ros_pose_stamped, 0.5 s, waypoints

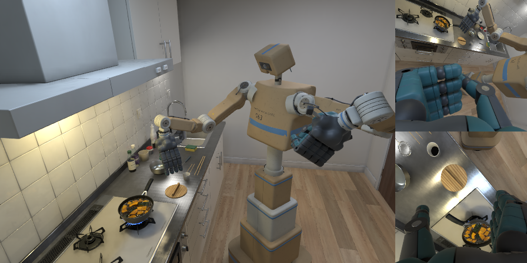R 662 -241 250, 0 0 -100, 0 100 0, 156, tips 0 -96 181, 43 93 184, 14 93 184, -14 93 184, -43 93 184. L 434 481 578, 13 -75 -65, -69 -54 48, 0, tips 0 0 181, 43 -9 145, 14 -9 145, -14 -9 145, -43 -9 145. Camera 1135 995 971, -46 -81 -37, -86 51 -6
right_pose: {position: {x: 0.6624, y: -0.2415, z: 0.2505}, orientation: {x: 0.000, y: -1.000, z: 0.002, w: 0.001}}
right_gripper: {position: 0.1564}
right_thumb: {thumb_x: 0.0000, thumb_y: -0.0958, thumb_z: 0.1806}
right_index: {index_x: 0.0427, index_y: 0.0929, index_z: 0.1837}
right_middle: {middle_x: 0.0142, middle_y: 0.0929, middle_z: 0.1837}
right_ring: {ring_x: -0.0142, ring_y: 0.0929, ring_z: 0.1837}
right_little: {little_x: -0.0427, little_y: 0.0929, little_z: 0.1837}
left_pose: {position: {x: 0.4340, y: 0.4813, z: 0.5779}, orientation: {x: 0.851, y: -0.318, z: 0.210, w: 0.361}}
left_gripper: {position: 0.0000}
left_thumb: {thumb_x: 0.0000, thumb_y: 0.0004, thumb_z: 0.1805}
left_index: {index_x: 0.0427, index_y: -0.0093, index_z: 0.1452}
left_middle: {middle_x: 0.0142, middle_y: -0.0093, middle_z: 0.1452}
left_ring: {ring_x: -0.0142, ring_y: -0.0093, ring_z: 0.1452}
left_little: {little_x: -0.0427, little_y: -0.0093, little_z: 0.1452}

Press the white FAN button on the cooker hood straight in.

right_pose: {position: {x: 0.6619, y: -0.2413, z: 0.2507}, orientation: {x: 0.000, y: -1.000, z: 0.001, w: 0.001}}
left_pose: {position: {x: 0.4464, y: 0.4516, z: 0.5818}, orientation: {x: 0.825, y: -0.356, z: 0.224, w: 0.376}}
left_thumb: {thumb_x: 0.0000, thumb_y: 0.0004, thumb_z: 0.1804}
left_index: {index_x: 0.0427, index_y: -0.0089, index_z: 0.1447}
left_middle: {middle_x: 0.0142, middle_y: -0.0091, middle_z: 0.1452}
left_ring: {ring_x: -0.0142, ring_y: -0.0091, ring_z: 0.1452}
left_little: {little_x: -0.0427, little_y: -0.0089, little_z: 0.1447}
